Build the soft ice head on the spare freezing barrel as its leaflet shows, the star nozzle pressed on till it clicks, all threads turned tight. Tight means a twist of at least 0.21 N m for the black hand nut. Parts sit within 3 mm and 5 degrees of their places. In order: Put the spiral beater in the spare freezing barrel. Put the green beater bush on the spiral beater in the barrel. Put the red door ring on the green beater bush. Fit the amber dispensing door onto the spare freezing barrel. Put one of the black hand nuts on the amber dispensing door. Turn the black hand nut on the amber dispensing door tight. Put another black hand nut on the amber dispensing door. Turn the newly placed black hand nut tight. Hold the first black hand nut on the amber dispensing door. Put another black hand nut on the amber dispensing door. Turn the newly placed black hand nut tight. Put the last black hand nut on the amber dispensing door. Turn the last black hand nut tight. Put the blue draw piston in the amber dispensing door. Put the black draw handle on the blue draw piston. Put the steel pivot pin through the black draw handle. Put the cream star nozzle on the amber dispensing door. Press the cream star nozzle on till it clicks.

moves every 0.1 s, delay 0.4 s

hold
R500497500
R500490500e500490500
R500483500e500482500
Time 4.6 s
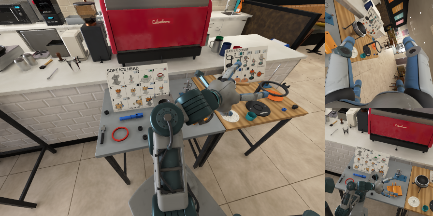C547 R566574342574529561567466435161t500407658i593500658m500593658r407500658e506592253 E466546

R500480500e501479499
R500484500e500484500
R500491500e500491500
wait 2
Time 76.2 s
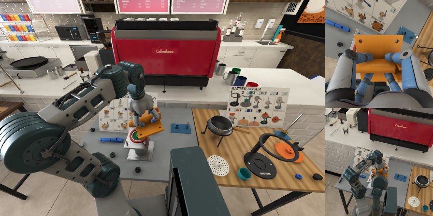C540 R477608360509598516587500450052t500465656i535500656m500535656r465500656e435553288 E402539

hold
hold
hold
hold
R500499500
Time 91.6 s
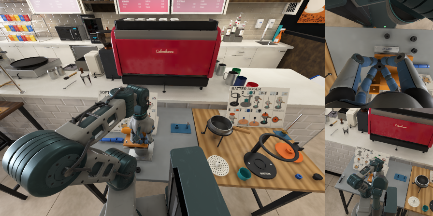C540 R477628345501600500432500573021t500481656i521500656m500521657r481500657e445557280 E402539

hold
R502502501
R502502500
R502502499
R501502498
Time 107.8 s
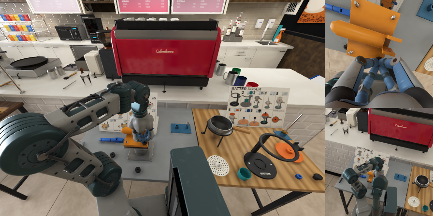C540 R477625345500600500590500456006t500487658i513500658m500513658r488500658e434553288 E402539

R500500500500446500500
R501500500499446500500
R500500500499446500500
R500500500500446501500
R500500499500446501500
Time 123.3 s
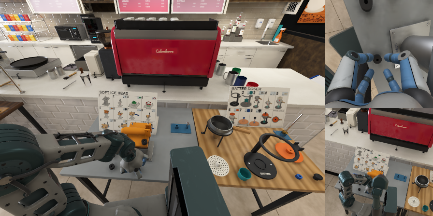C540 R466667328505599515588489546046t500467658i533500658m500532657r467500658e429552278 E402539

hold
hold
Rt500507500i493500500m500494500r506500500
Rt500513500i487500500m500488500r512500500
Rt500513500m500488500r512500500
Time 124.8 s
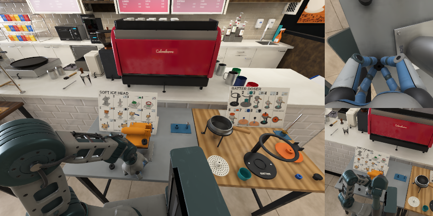C540 R466674329505599515588489546022t500480657i520500657m500521657r479500657e435554284 E402539

R499474489500491497500
R498464483499480495500t500520489i470500481m500469480r530500481
R497460482498469493500t500522487i467500478m500466477r533500478
R498459489498463492500t500525485i463500474m500462473r537500474
R497460497498460491500t500526484i462500472m500461471r538500472
R497463505497459491500
R497465510497459491500e490501489
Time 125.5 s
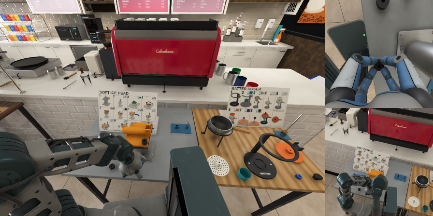C540 R465661323507598516571484569022t500480656i520500657m500521657r479500657e425551269 E402539

R497468514497459491500e488501498
R497470517497459491500e492502502
R497471519496459492500e500501504
R497473521496459492500
R497475524497460491500
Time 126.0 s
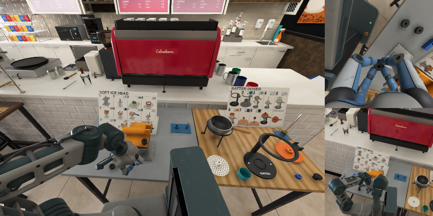C540 R464643325510598518510480598021t500481656i520500657m500521657r480500657e420552258 E402539

R496477526498460491500
R496478527496460492500
R496480530495459492500
R495483533494459493500
R495485534492460494500
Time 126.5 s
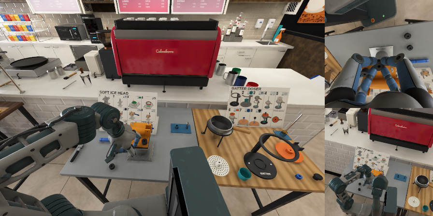C540 R462628336512597521438491578021t500481656i520500657m500521657r480500657e420552260 E402539

R495488537491460496500
R495492541490460498500
R495497543488461500500
R495502542486464502500
R496505534488473503500
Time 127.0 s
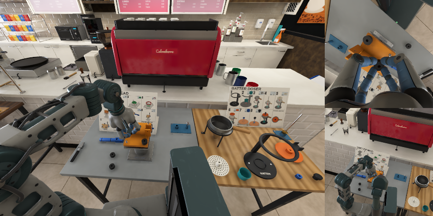C540 R459618352509598517401507515021t500481656i520500657m500521657r480500657e425552273 E402539

R497505524490482504500
R498504518492487504500
R500506517492488503500
R500509515492489503500
R501509510494492503500
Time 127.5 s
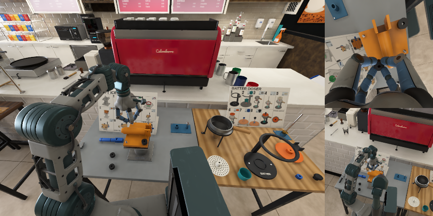C540 R457618371502600498411501454021t500481656i520500657m500521657r480500657e432556303 E402539

R499504504497496502500
hold
hold
hold
R498503502501500501500
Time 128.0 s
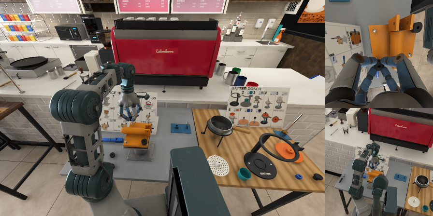C540 R456623378498599484421489439021t500481656i520500657m500521657r480500657e440556319 E402539

R499507501501500502500
R499511499e493513496
R501514499e498509496
R502514499
R500513500
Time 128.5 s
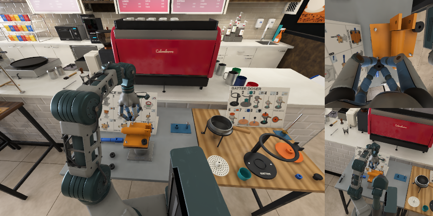C540 R456624379496599485422488439021t500481656i520500657m500521657r480500657e438559320 E402539

R499508500
hold
Rt500523487i464500475m500463473r535500475
Rt500523486i463500474m500462472r536500474
Rt500519489i470500480m500468479r530500480
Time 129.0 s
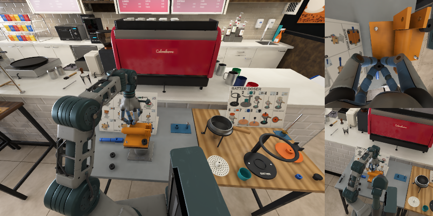C540 R456630379496599485422488439021t500481656i520500657m500521657r480500657e438562320 E402539

Rt500507497i489500495m500488495r511500495
Rt500499500i501500500m500501500r499500500
Rt500497500i503500500m500503500r497500500
Rt500495500i505500500m500505500r495500500
Rt500493500i506500500m500506500r493500500
Rt500493501i506500500
Rt500496501i504500500m500503500
R500499499501500500500
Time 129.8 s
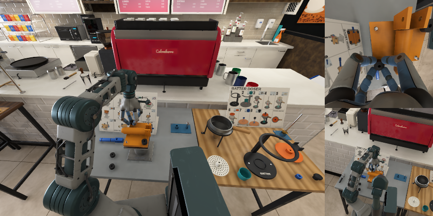C540 R456630379496599485422488439028t500477656i524500657m500524657r477500657e437562319 E402539

R500494499505500499500
R499489499508500498500
R499487498510500498500e495488476
R499489498509500498500e495488478
R500493499506500499500
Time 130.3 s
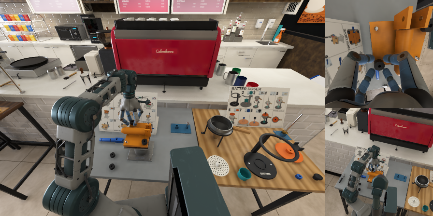C540 R456630378496599487422489439039t500471657i529500657m500529657r471500657e437562319 E402539

hold
hold
hold
R500505499
R500510499
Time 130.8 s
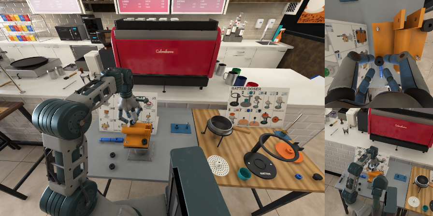C540 R456625379500600501422500438039t500471657i529500657m500529657r471500657e435558309 E402539

R500511500
R500510500
R500506500
R500502500
hold
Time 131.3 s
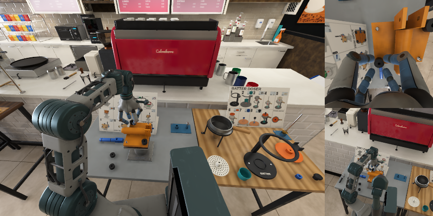C540 R456628378499600500422500438039t500471657i529500657m500529657r471500657e435558309 E402539

hold
Rt500512500i489500500m500488500r511500500
hold
Rt500508500i489500500r511500500
Rt500506496i490500495m500491495r509500496
Rt500515490i477500486m500477485r520500487
Rt500519488i472500482m500472481r526500483
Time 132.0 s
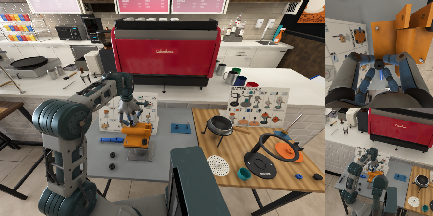C540 R456630378499600501422500438030t500476658i525500657m500525658r475500657e435558309 E402539

R500499500500512500500t500518490m500473483r524500484
R500499500500534499500i473500483m500473483r524500485
R500499500500550499500t500519489i471500481m500471481r526500483
R500499500500555500500t500521487i467500478m500467478r530500480
R500499500500556500500t500524485i464500474m500464474r533500476
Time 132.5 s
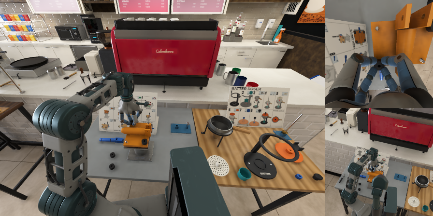C540 R456630378499600500420500439022t500480656i521500657m500520656r481500656e435558309 E402539

R499498500500556500500t500525485i462500473m500463473r535500475
R499498500500556500500
R499498500500555500500
R499498501500555500500
R499498501501556500500
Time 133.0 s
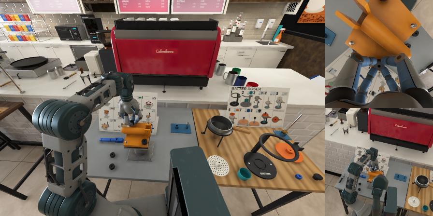C540 R456630378500600500404500527021t500480656i521500656m500520656r481500656e435558309 E402539

R499498501501556500500
R499498501500555500500
R499498501500555500500
R499498501500556500500
R499498501500556500500
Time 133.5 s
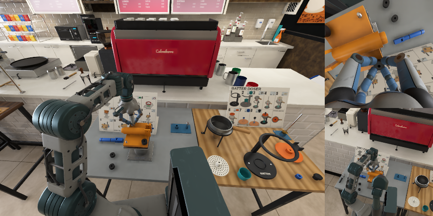C540 R456630378500600500473500596021t500480656i521500656m500520656r481500656e435558310 E402539

R499499502500555500500
R499498502501555500500
R499498502501556500500e500504500
R499498502500556500500
R499498502500555500500
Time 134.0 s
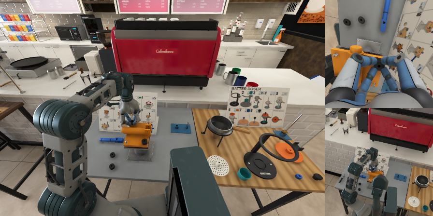C540 R456631378500600499569501573021t500480656i521500656m500520656r481500656e435559310 E402539

R500498502500555500500
R500498502501556500500
R500498502501556500500
R500498501501555500500
R500499501500555500500
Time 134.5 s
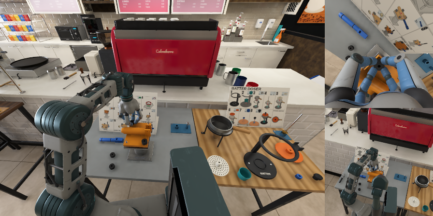C540 R456631378500600499595500470021t500480656i521500656m500520656r481500656e435560310 E402539

R500498501500556500500i462499472m501462472r535499475
R500498501500544500500
R500498501501522500500
hold
hold
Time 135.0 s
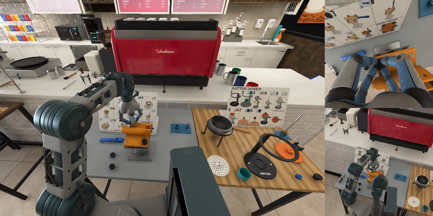C540 R456631378499600500533500406021t500480656i521500656m500520656r481500656e435559310 E402539

hold
R500498501500498500500t500513493i479500488m500479488r519500489
R500498501500493500500t500499500i499500500m500499500r501500500
R500498501500476500500t500498500i502500500m500502500r498500500
R500499501501457500500t500496500i504500500m500504500r496500500
R501499501501448500500t500494500i505500500m500506500r494500500
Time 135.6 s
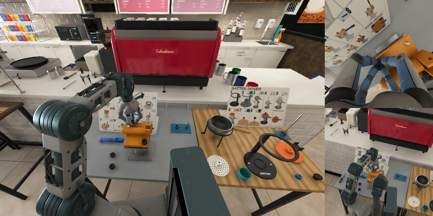C540 R456631378499600500504500400021t500480656i521500656m500520656r481500656e435559310 E402539

R501500500500447500500t500494501i506500500m500506500r493500501
R500500500499447500500t500495501m500506500r493500501e499504501
R500500500500447500500m500503500r496500501
R500500499500447500500i501500500m500501500
R500500499500447500500m500499500
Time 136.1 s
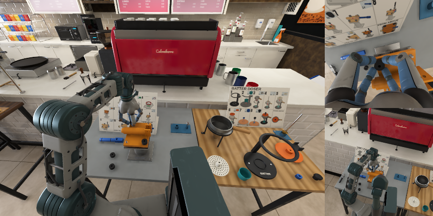C540 R456630379500600500554500416031t500476656i525500657m500526657r476500656e435559310 E402539

R500500500500447500500
R500500500500448500500
R500500500500448500500
R500500500500447500500
R500500500500447500500
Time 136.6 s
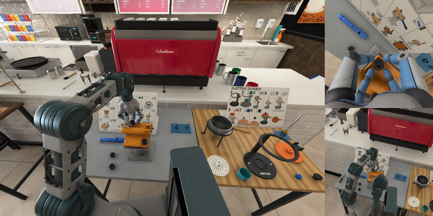C540 R456630378500600500600500498040t500471657i530500657m500530657r470500657e435559310 E402539

R500500500500447500500
R500500500500447499500
R500500500500447499500
R500500500500448500500
R500500500499448500500
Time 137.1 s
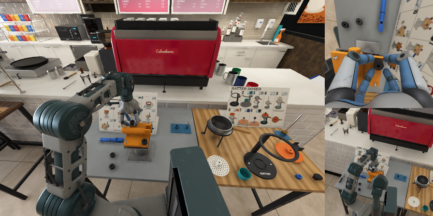C540 R456630378500600500558500581040t500471657i530500657m500529657r470500657e435559310 E402539

R500500500500447500500
R499500500500447500500
R500500499500448499500
R500500500500451499500
R500499500500469500500
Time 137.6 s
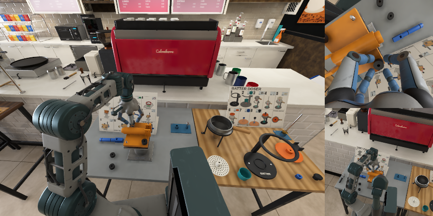C540 R456630378500600500466500594040t500471657i530500657m500529657r470500657e435558310 E402539

R500499500500488500500
hold
hold
hold
hold
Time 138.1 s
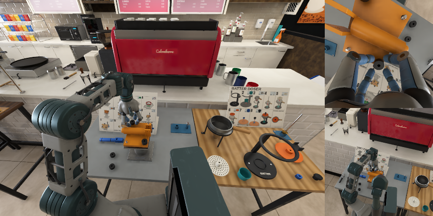C540 R456630378500600500406500535040t500471657i530500657m500529657r470500657e435558309 E402539

Rt500511500i489500500m500489500r512500500
hold
Rt500510500i489500500m500489500r511500500
Rt500505496i492500495m500492495r508500495
Rt500515490i476500485m500477485r523500485
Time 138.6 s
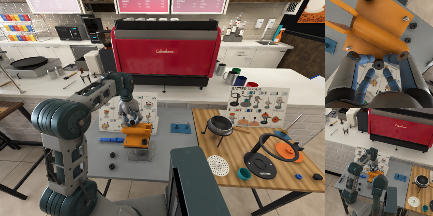C540 R456630378500600501406500535037t500473657i528500657m500528657r472500658e435558309 E402539

Rt500525483i463500472m500464473r536500472
R500499500500512500500t500520488i470500480m500472481r529500480
R500499500500533500500t500516491i475500484m500476485r524500485
R500498500500547500500t500517491i473500483m500475484r526500484e499504500
R500498500500552500500t500520489i469500480m500471481r529500481
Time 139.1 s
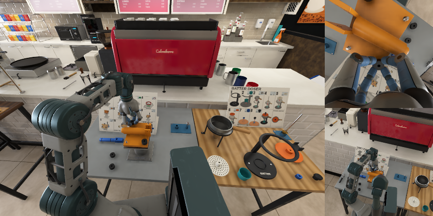C540 R456631378500600500406500535023t500478656i522500656m500520656r480500656e435558309 E402539

R499498500500553500500t500522487i466500476m500468477r533500477
R499498500500553500500t500523486i464500475m500466476r535500475
R499498500500553500500
R499498500500553500500
R499498501500553500500
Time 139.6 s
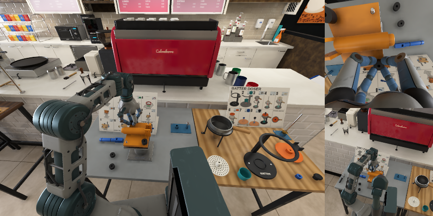C540 R456631378500600500451500587022t500479655i521500656m500520656r480500656e435559310 E402539

R499498501501553500500
R499498501501553500500
R499498501500553500500
R499498501500553500500
R499498501500553500500
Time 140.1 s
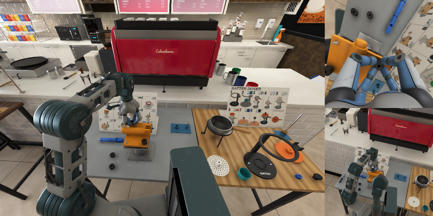C540 R456631378500600499553500585022t500479655i521500656m500519655r480500656e435559310 E402539

R499498501501553500500
R499498502501553500500
R499498502501553500500
R499498502500553500500
R499498502500553500500i464499475r534499475
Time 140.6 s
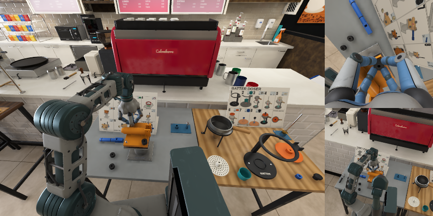C540 R456631378500600499599500513022t500479655i521500656m500520655r480500656e435559310 E402539

R500498502501553500500i464499474m501466475r534499475
R500498502501553500500
R500498502501554500500
R500498502500542500500
R500498502500521500500
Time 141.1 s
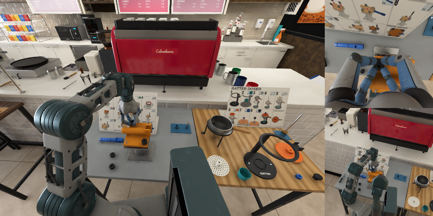C540 R456631378500600499566499425022t500479655i521500656m500520655r480500656e435559310 E402539

Ri464499474m501466475r534499475
Rt500522487i464499474m501466475r534499475
R500498501501499500500i464499474m501466475r534499475
Ri464499474m501466475r534499475
Ri464499474m501466475r534499475
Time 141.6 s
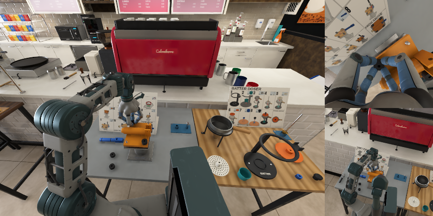C540 R456631378499600499504499400022t500479655i521500656m500520655r481500656e435559310 E402539

Rt500512494i480499489m500481489r519499489
R500498502501497500500t500501500i499500500m500501500r501500500
R500498501501485500500t500498500i502500500m500502500r498500500e500504501
R500498501500466500500t500496500i504500500m500504500r496500500
R500499501500452500500
R501500501500447500500
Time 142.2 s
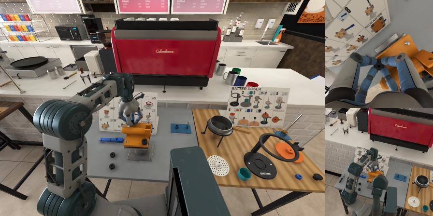C540 R456631378499600500504500400022t500479655i521500656m500520655r480500656e435559310 E402539

R501501500500446500500
R500500500500447500500
R500500500500447500500t500499500i501500500m500502500r497500500
R500500500500447500500t500498501i502500501
R500500500500447500500r497500501
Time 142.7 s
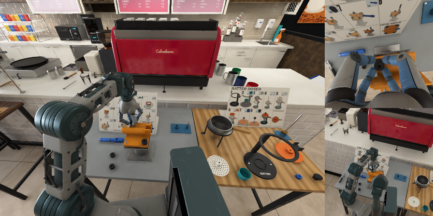C540 R456631378499600500562500421031t500475655i525500656m500525656r476500656e435560310 E402539

R500500500500448500500t500498501i502500501m500502501
R500500500500448500500t500498501i502500500m500502501r498500501
R500500500500447500500t500498501i502500500m500503501r498500500
R500500500500447500500t500498501r498500501
R500500500500447500500
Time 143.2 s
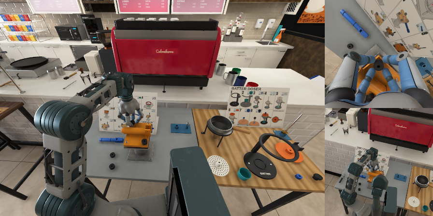C540 R456631379500600500600500507034t500473656i527500657m500527656r473500656e435559310 E402539

R500500500500447500500
R500500499500447500500i501500501
R500499499500448500500
R500499500500448499500
R500500500500447499500
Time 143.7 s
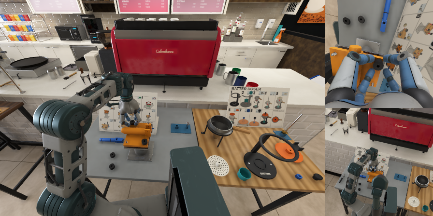C540 R456631379500600500550500587040t500471657i529500657m500529657r470500658e435559310 E402539

R500500500499447500500e500503502
R500500500499447500500
R499500500500447500500
R500500500501459500500
R500500500500480500500
